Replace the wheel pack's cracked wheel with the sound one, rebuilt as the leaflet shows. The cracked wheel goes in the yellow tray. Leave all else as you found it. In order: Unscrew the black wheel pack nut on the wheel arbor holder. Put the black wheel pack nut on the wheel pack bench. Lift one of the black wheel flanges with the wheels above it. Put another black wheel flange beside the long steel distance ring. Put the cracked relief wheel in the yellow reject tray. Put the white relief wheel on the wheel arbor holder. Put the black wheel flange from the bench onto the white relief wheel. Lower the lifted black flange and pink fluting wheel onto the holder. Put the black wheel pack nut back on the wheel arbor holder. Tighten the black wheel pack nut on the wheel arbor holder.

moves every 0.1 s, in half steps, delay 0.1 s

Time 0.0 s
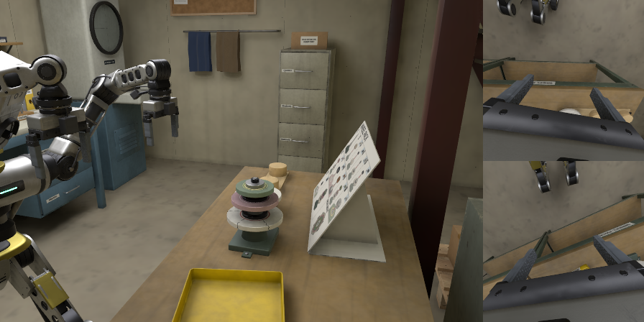C518 R401573455500600500548500588110e334538437 L440582543500600500548500588110e385547585

hold
R500498500 L500498500
R500490500e500490500 L500490500e500490500
R500480500e500478500 L500480500e500478500
R500470500e499468499 L500470500e500468500
R500462500e500462500 L500462500e500462500
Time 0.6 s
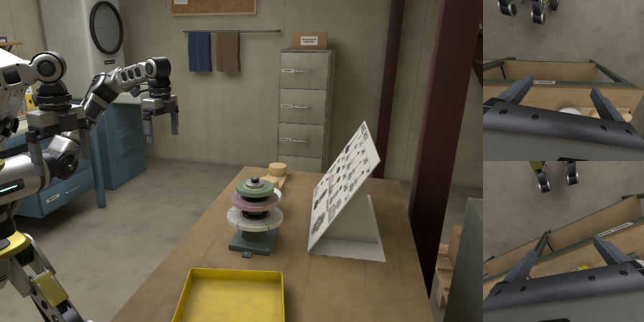C518 R401570455500600500548500588110e334534437 L440578543500600500548500588110e385542585

R500454500e501460501 L500452500e500458497
R500448500e503460503 L500448500e500456497
R500450500e503460503 L500452500e500456497
R500458500e500460500 L500458500e500458500
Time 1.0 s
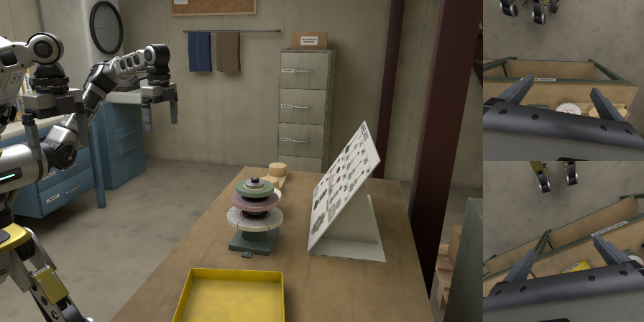C518 R401559454500600500548500588110e335525438 L440568543500600500548500588110e385533585

R500460500e500460500 L500460500e500460500
R500462500e500460500 L500462500e501460501
R500460500e500460500 L500460500e500460500
R500462500e500460500 L500462500e500460500
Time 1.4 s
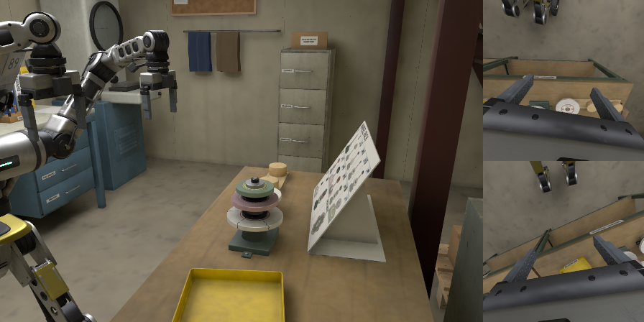C518 R401551455500600500548500588110e335517438 L440559543500600500548500588110e385524585

R500464500e499460499 L500462500e500460500
R500460500e500460500 L500460500e500460500
R500460500e500460500 L500460500e501460501
R500460500e500460500 L500460500e500460500
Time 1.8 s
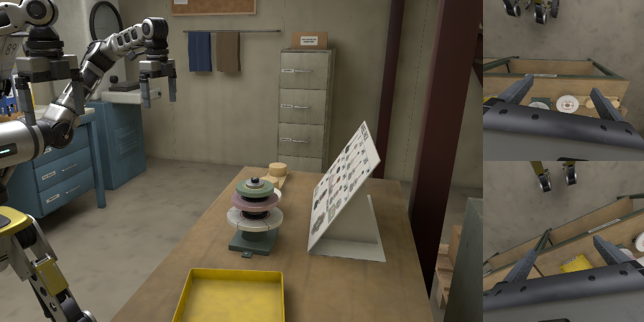C518 R401542454500600500548500588110e334508438 L440550543500600500548500588110e385515585

R500462500e500460500 L500462500e500460500
R500460500e500460500 L500460500e500460500
R500460500e500460500 L500460500e500460500
R500460500e500460500 L500462500e500460500
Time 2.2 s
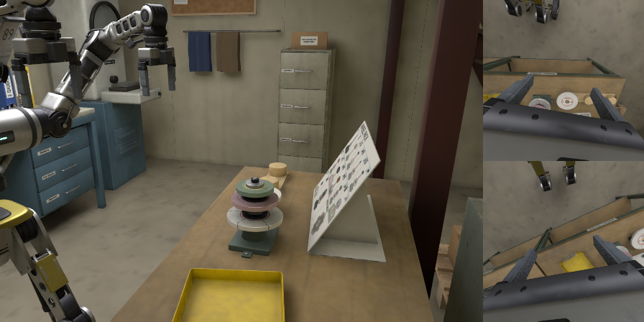C518 R401533454500600500548500588110e334499438 L440541543500600500548500588110e385507585

R500460500e500460500 L500460500e500460500
R500460500e500460500 L500460500e500460500
R500460500e500460500 L500460500e500460500
R500460500e500460500 L500460500e500460500
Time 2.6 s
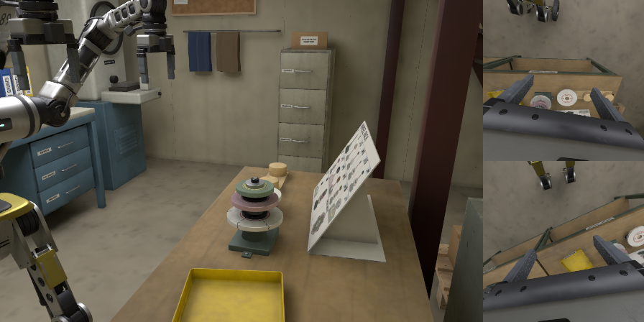C518 R401524454500600500548500588110e334490438 L440533543500600500548500588110e385498585

R500462500e499460499 L500462500e501460501
R500470500e497458497 L500468500e502462504
R500478500e496464496 L500478500e500470506
R500488500e497480497 L500488500e500484503
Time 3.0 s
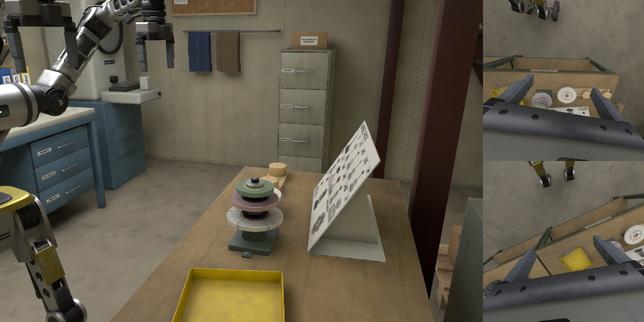C518 R401517455500600500548500588110e334482437 L440525543500600500548500588110e385490585

hold
hold
hold
R500498500
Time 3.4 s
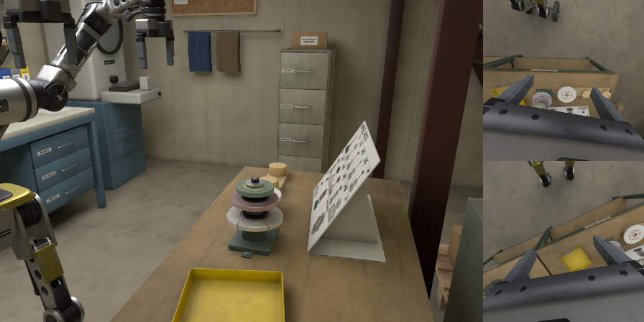C518 R401516454500600500548500588110e334481437 L440524543500600500548500588110e385489585

L500500500
B503500504
B512500514
B525501529
L504502501 B538502544
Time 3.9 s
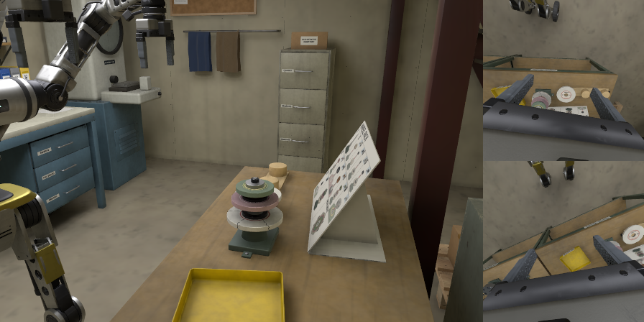C518 R405516456500600500546500589110e341481436 L441524545500600500546500589110e386489586

R508502499 B549502556
B556503564
R501500501 L501500501 B560504569
B561504571
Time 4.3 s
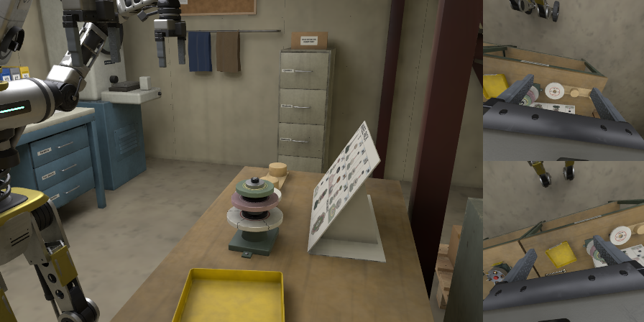C518 R433516463500600500530500596110e376481433 L452524558500600500529500596110e391490589

B560504570
B555503564
B547502555
B537502544
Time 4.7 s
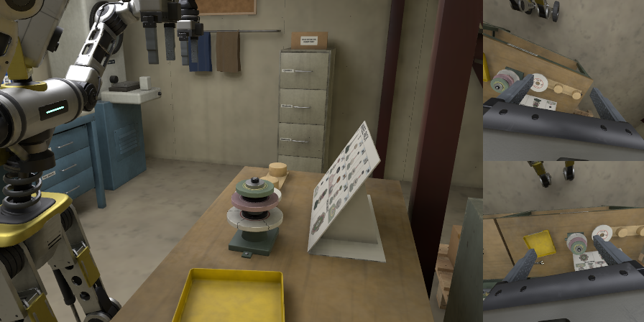C518 R463516479500600500510500600110e411481437 L463525575500600500509500600110e395490593

L496498499 B525501530
L499498499 B512500514
R496498496
hold
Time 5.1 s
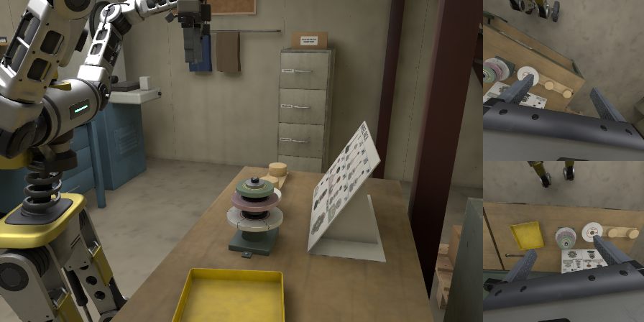C518 R473516486500600500502500600110e421481439 L466525582500600500502500600110e397490594

hold
hold
hold
hold
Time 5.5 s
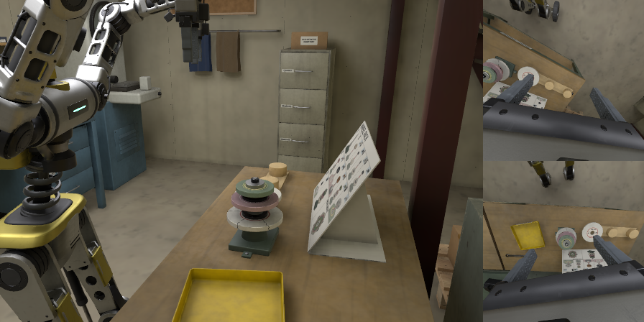C518 R472516485500600500502500600110e420481439 L465524582500600500502500600110e397489594

hold
hold
R511520499500524500460e512508492
R522540496500552500460e525514484
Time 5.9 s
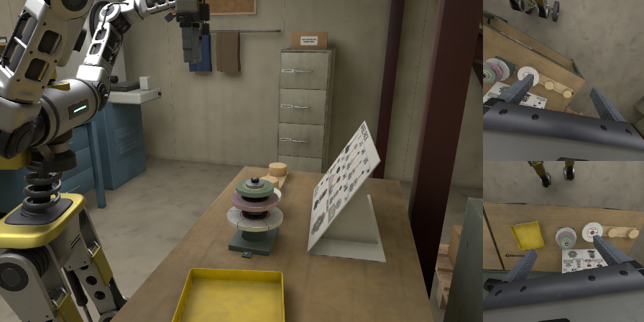C518 R473517485500600500509500600089e422482438 L465524582500600500502500600110e397490594

R534558495500572500460e526516489
R538568496500586500470e529520491
R541574496500594500500e533524489
R542574495500596500500e534526492
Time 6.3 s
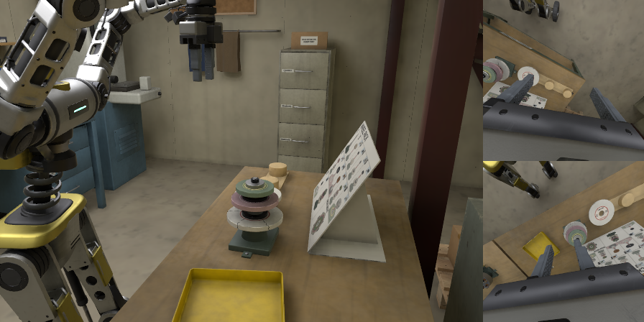C518 R481532484500600500565500576040e428486436 L465524582500600500502500600110e397489594

R542574495500596500500e536532492
R542572495501596499500e538536493
R542572495501596499500e538538493
R542574495500596500500e538540496
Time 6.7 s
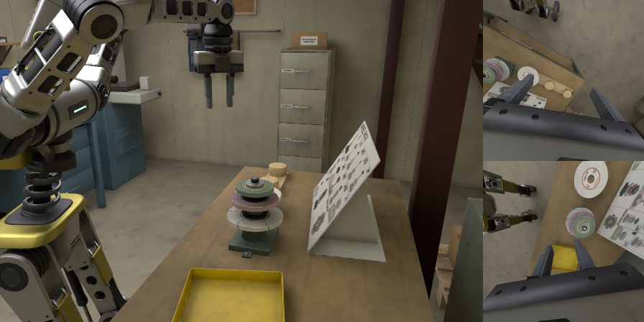C518 R490548483500600500599500514040e437494435 L465524582500600500502500600110e397490594

R541574496500596500500e537540501
R541574496499596499500e534542504
R541574496499596499500e534548504
R542572495500596500500e534554504
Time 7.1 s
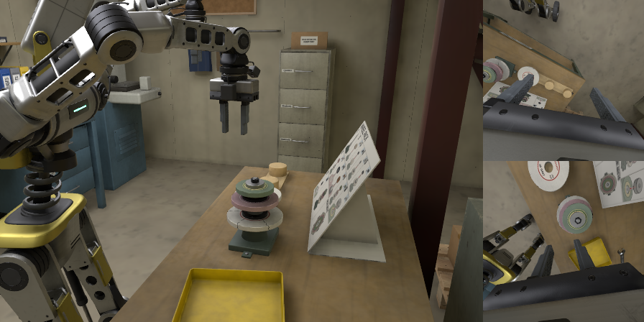C518 R499564482500600500583500445040e445504435 L465524582500600500502500600110e397489594

R542572495501594499500e533554508
R539570495500590500500e527554508
R532558497500576500500e520546510
R524542497499556499500
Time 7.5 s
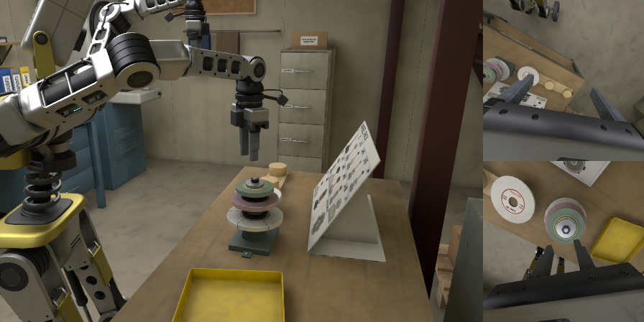C518 R507579481499600500532501405040e451515437 L465524582500600500502500600110e397489594

R513522498499530499500
hold
hold
hold
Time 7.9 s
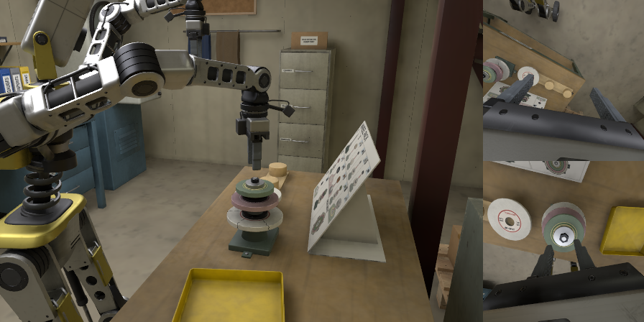C518 R509582481500600500519500402040e452517439 L465524582500600500502500600110e397489594

hold
R500504500500526500491e504508493
R501508501500556500500
R503514500500580500500
R503516500500594500500e500508497
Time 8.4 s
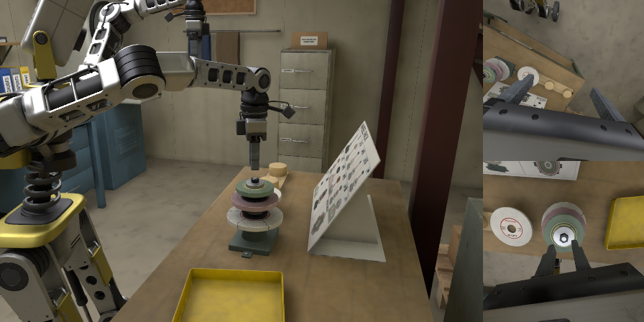C518 R509583481500600500491500400031e452518438 L465524582500600500502500600110e397489594

R501516499500600500500e503508497
R501516499500600500500e504512496
R503518500500598500500e504512498
R503524500500594500500
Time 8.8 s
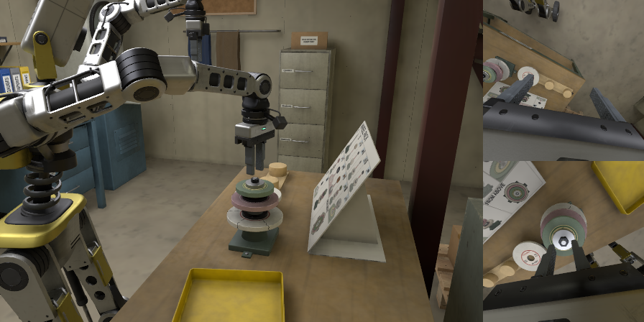C518 R510586481500600500426500432031e453521438 L465524582500600500502500600110e397490594

R500524500500576500500e504512498
R499522501500554500500e504514496
R500514500500530500500
hold
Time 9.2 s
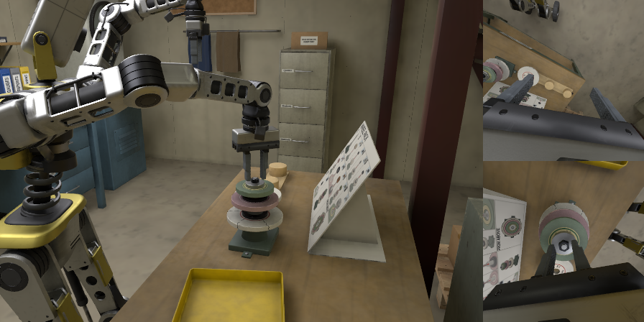C518 R510591481500600500403500477031e454523437 L465524582500600500502500600110e397489594

hold
R500500500
hold
R499500499
R499500499500500500469
